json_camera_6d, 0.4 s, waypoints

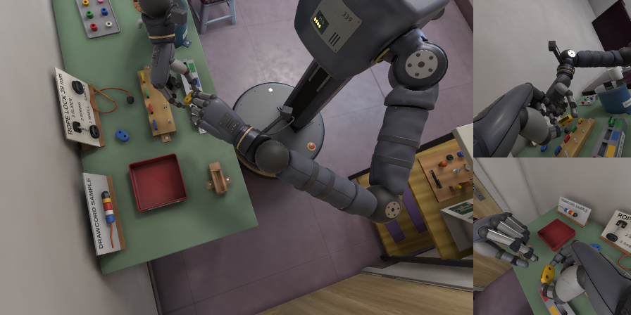R -123 -156 734, 54 49 69, -60 79 -9, 22, tips 15 22 124, 15 73 126, 6 44 65, -10 41 58, -21 41 52. L -86 -133 698, -59 -35 72, 54 49 68, 16, tips 15 -25 124, 15 -68 125, 6 -44 74, -10 -40 66, -21 -39 59. Base. Camera 812, 15 -28 -95
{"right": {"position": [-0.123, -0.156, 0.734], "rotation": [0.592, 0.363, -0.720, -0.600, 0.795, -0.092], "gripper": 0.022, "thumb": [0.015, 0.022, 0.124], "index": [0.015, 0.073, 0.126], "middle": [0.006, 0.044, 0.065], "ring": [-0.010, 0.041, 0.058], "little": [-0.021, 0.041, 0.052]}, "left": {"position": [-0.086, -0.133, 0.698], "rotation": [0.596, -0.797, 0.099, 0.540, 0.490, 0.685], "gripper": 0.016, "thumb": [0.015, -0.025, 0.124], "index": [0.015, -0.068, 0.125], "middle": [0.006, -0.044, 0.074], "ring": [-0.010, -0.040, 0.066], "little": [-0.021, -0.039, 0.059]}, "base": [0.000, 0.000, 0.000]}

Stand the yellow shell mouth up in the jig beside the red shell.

{"right": {"position": [-0.123, -0.156, 0.734], "rotation": [0.592, 0.363, -0.719, -0.601, 0.794, -0.093], "gripper": 0.006, "thumb": [0.015, 0.029, 0.123], "index": [0.016, 0.066, 0.124], "middle": [0.006, 0.044, 0.065], "ring": [-0.010, 0.042, 0.057], "little": [-0.021, 0.040, 0.053]}, "left": {"position": [-0.091, -0.135, 0.705], "rotation": [0.598, -0.796, 0.091, 0.537, 0.483, 0.692], "gripper": 0.009, "thumb": [0.016, -0.031, 0.123], "index": [0.016, -0.061, 0.123], "middle": [0.007, -0.044, 0.072], "ring": [-0.010, -0.040, 0.064], "little": [-0.021, -0.038, 0.059]}, "base": [0.000, 0.000, 0.000]}
